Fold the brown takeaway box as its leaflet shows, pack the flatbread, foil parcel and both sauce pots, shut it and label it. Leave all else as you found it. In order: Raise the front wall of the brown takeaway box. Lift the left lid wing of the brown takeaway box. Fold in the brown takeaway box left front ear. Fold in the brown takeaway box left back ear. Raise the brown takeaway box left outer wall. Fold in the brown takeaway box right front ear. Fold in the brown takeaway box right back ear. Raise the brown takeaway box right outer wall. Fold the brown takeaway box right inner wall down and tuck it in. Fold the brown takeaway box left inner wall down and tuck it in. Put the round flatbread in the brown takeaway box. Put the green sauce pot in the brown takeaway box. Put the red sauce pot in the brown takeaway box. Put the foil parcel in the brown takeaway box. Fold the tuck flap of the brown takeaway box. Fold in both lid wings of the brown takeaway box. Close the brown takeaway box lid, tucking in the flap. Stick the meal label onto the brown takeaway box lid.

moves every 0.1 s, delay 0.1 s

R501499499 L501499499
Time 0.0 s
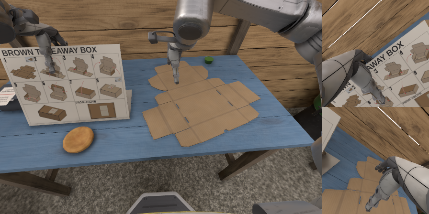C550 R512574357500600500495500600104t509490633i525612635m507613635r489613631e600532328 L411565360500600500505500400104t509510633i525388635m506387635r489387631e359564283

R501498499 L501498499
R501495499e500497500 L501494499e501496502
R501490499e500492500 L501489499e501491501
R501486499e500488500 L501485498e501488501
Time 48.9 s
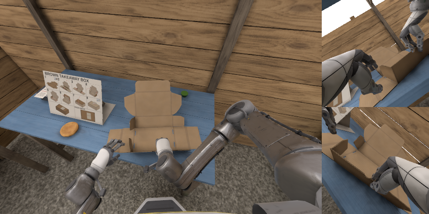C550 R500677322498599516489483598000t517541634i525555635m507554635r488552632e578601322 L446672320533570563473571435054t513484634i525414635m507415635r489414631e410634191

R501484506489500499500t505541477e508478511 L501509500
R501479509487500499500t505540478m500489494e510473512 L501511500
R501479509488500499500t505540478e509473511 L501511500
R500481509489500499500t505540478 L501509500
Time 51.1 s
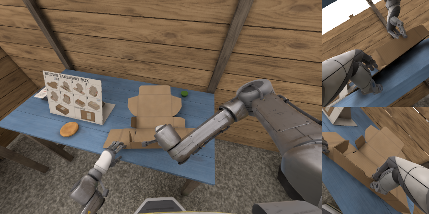C550 R500665328501599488489512599000t517541634i525555636m509554635r488552632e583583330 L446680322533570563473571435054t513484634i525414635m507415635r489414631e414637194

R500512491509500500500t505540478m496486492 L500499525500503500500
R501518487512500500500t505540478i493477488e488524492 L499497517
R501522485514500500500t505540478m497487492e485528490 L500495508500502500500
R501521486514500500500t505540478e487528489 L501494501499502501500t500499500
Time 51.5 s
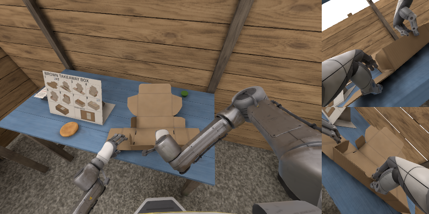C550 R500670325501600500489500599000t517541634i526555636m508554635r488551632e581590327 L446680332536570562471571436054t513485634i525414635m507415635r489414631e409639205

R501519489511500500500t505540478i493476487m499488493e489524489 L502493499499502501500
R501515493506500500500t504540478m501491495 L504492500497502503500
R502511497502500499500t504540478m502493496 L508490502493502506500t501497500
R502508500t504540478 L512489503491502509500
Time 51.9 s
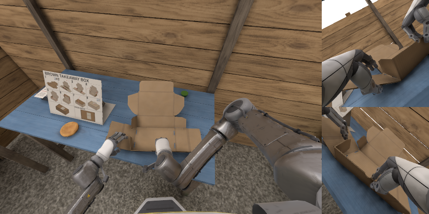C550 R499677321500599516489484598000t517541634i525555636m503553634r488550631e576600323 L447678333536573559467569435056t513486634i525414635m507415635r489414631e403637208

Rt504541478m501492496r501495497 L514489504491503512500t501496500
R503507501499500500500t506542477i493476487m500490494r500496498 L515490504492504515500
Rt506542477r500496498 L516491503494506516500t501495500
Rt506542477r500497498 L516493501495508516500e459466561
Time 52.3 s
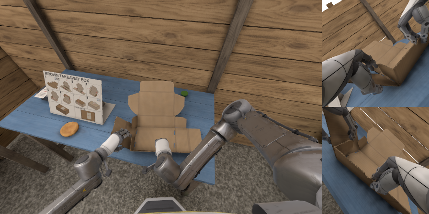C550 R499677322501598517489483598000t517540634i525554635m507553634r489549630e576601323 L452674335524585547454553429055t513486634i525414635m507415635r489414631e383628223

Rt506542477 L516494500497509516500e470468560
Rt506542477 L516495500498509515500
Rt506542477r500497499 L517497500497510515500
Rt506542477 L518498501497511515500
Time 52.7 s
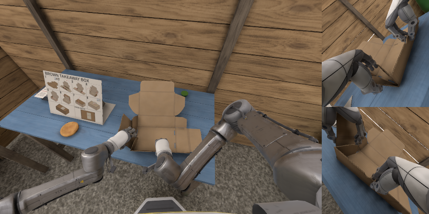C550 R500677321501598517489483598000t517540634i525555636m507553634r489549630e576601323 L458673335508591542435537433054t513484634i525414635m507415635r489414631e370616246

Rt506542477 L519499502496511515500t501496499
Rt506542477 L520500502495511514500
Rt506542477 L520500501494512513500
Rt506542477 L518501501494512511500
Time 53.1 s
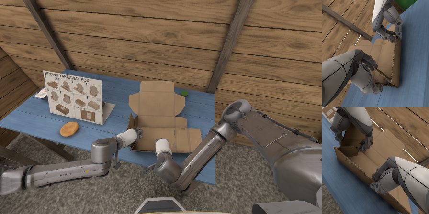C550 R499677321501598517489483598000t517540634i525555636m507553634r489549630e576601323 L464673335493593537419517444054t513484634i525414635m507415635r489414631e370608268

Rt506542477 L516501501494510508500
Rt506542477 L512499501495507505500t501495500
Rt506542477 L507495501495505502500t501494500
Rt506542477 L500488503493503500500
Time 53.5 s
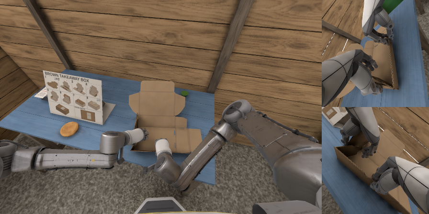C550 R499677321501598517489483598000t517540634i525555636m507553634r489549630e576601323 L469674335485594531411501455056t513486634i525414635m507415635r489414631e374601283

Rt506542477 L493479505489502498500t501493500
Rt506542477 L488471506487502497500t501494500e488449522
Rt506542477 L484464507487502496500e487439520
Rt506542477 L484461507488502496500t500499500
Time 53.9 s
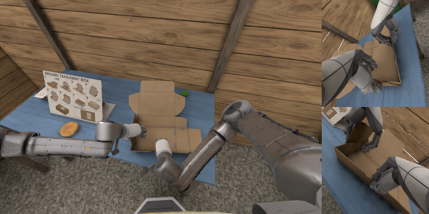C550 R499677321501598517489483598000t517540634i525555636m507553634r489549630e576601323 L465666336487597518409496459050t513481634i525414635m507415635r489414631e370586291

Rt506542477 L486460506490501496500
Rt506542477 L490466505492500496500t500501500
Rt506542477 L494475504494500497500t500502500
Rt506542477 L498485502t500503500
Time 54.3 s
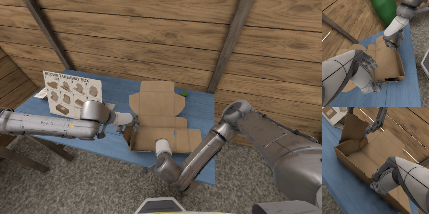C550 R499677321501598517489483598000t517540634i525555636m507553634r489549630e576601322 L458653338492599506408494461049t514480634i525414635m507415635r489414631e365563294

Rt506542477 Lt499503500
Rt506542477
Rt506542477 L502499501
Rt506542477 Lt500501500
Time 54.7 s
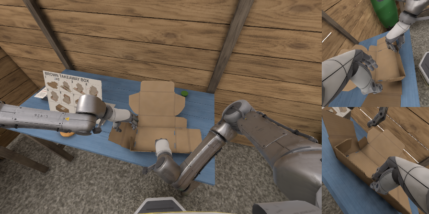C550 R499677321501598517489483598000t517540634i525555636m507553634r489549630e576601322 L457648338494600502408495461052t513483634i525414635m507415635r489414631e365558295

Rt506542477
Rt506542477
Rt506542477
Rt506542477 L502500500
Rt506542477
Rt506542477
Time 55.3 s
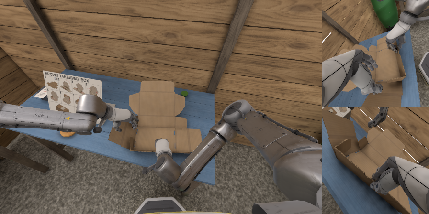C550 R499677321501598517489483598000t517540634i525555636m507553634r489549630e576601322 L457648338494600502408495461053t513484634i525414635m507415635r489414631e365558295

Rt506542477
Rt506542477
Rt504532485i495481491m499492496 L504500500499499500500t500502500i500499500m500498500r500499500
R503506500t501512496i498493497m500497498r500499500 L517504504499493498500t499505500i500495500m500495500r500495500
R503505499t500499500i500501500m500501500r500501500 L532509508499486496500t499508500i500492500m500492500r500492500
L539511509499482495500t498510500i500490500m500490500r500490500
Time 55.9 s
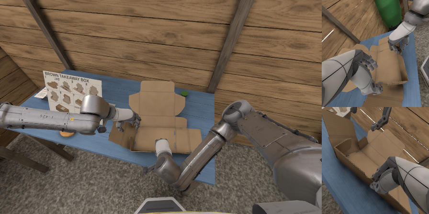C550 R499678321501598517489483598000t517539634i525555636m507553634r489549630e576601322 L462649340496600500411496455059t512487634i525411635m507411635r489411631e367561296

R503503500i500501500m500502500r500502500 L540511509500482495500t498511500i500489500m500489500r500489500
R502501499t500501499i500501499r500502500 L538513508500483496500t498511500i500489500m500489500r500489500
R502499497t500499499i500503499m500504500r500503500 L534517506500484496500t498511500i500489500m500489500r500489500
R501495496t499495500i500509500m500509501r500509501 L526526504500488497500t498511500i500489500m500489500r500490500e524543499
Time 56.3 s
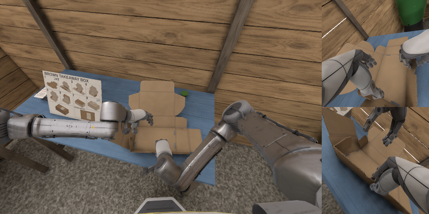C550 R500678320501599516489484598003t516537634i525557635m507555634r489551630e576601321 L478655343502600498426500433087t510500634i525397636m507398636r489397631e375582298

R500489495t499491500i500513499m500512501r500512500 L517536502501492498500t499508499i500495500m500491500r500492500e520538495
R501481492t498490500i500513500m500513501r500515501 L509545501i500496499
R504475491500501501500t498490500i500511500m499512501r500516501e505491505 L503549500501499499500
R514476493498502503500t498491500i500510501m499512501r500512501e516486504 L501543498
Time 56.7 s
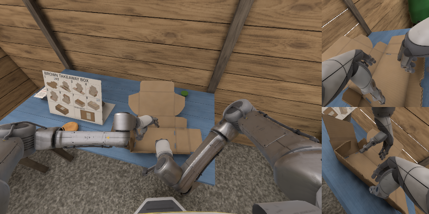C550 R500673318501599516489484598022t515530634i525569635m507567635r489563630e576600322 L484668345505600498433502426104t509510633i525389635m507388636r489387632e384599296

R525480496497502504500t498490500i500510500m500511500r500512500e532483501 L500534498
R539488500496503506500t498490500i500510500m500511500r500513500e549480495 L500523499
R550496502495503508500t499494500e561476488 L501513499
R555499503495504508500t500498500e566472483 L501508499
